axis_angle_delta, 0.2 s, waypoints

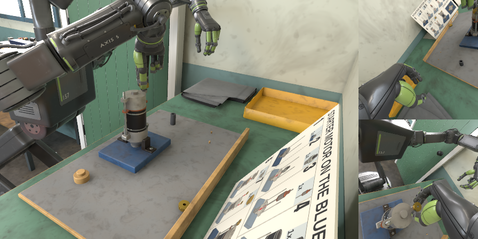R 432 -140 206, 0 0 -100, -40 92 0, 21, tips 15 29 124, 24 64 125, 7 67 125, -10 40 66, -21 39 59. L 529 211 239, 0 0 -100, -76 65 0, 33, tips 15 -23 125, 24 -70 125, 6 -71 125, -10 -40 66, -22 -39 59. Base. Camera 678 -728 427, -21 87 -46, 96 26 5

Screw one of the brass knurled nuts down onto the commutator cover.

right position: 0.0 -0.1 0.0; rotation: -0.01 -0.03 -1.00 19.1; gripper: 1.9; thumb: 0.0 0.2 0.0; index: 0.0 0.0 0.0; middle: 0.0 0.1 0.0; ring: 0.0 0.0 0.0; little: 0.0 0.0 0.0
left position: 0.0 0.0 0.0; rotation: -0.13 -0.34 0.93 0.8; gripper: 3.2; thumb: 0.0 0.0 0.0; index: 0.0 0.0 0.0; middle: 0.0 0.0 0.0; ring: 0.0 -0.2 -0.1; little: 0.0 0.0 -0.1
base: 0.0 0.0 0.0
